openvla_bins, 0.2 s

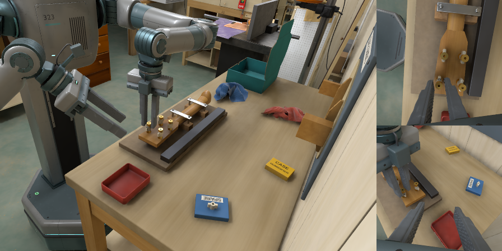R -181 -2 694, 63 54 56, 22 56 -79, 62. L -127 -10 850, -10 83 55, 95 25 -20, 22. Base. Camera 581, 10 -82 -56

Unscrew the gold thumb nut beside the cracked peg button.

128 128 128 128 128 128 123 128 128 128 129 128 130 0 128 128 128
